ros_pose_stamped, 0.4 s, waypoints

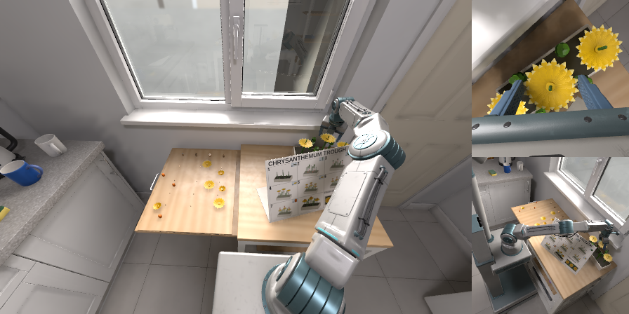R 744 -314 191, 25 -17 -95, -57 -82 0, 79. Base. Head 3 46. Camera 4 154 767, 70 3 -72, 5 -100 0
pose: {position: {x: 0.7441, y: -0.3141, z: 0.1915}, orientation: {x: 0.943, y: -0.295, z: 0.145, w: 0.047}}
gripper: {position: 0.0794}
base: {forward: 0.0000, left: 0.0000, turn_left: 0.000}
head: {pan: 0.049, tilt: 0.798}

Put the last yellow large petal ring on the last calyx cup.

pose: {position: {x: 0.7442, y: -0.3141, z: 0.1813}, orientation: {x: 0.943, y: -0.296, z: 0.146, w: 0.046}}
gripper: {position: 0.0695}
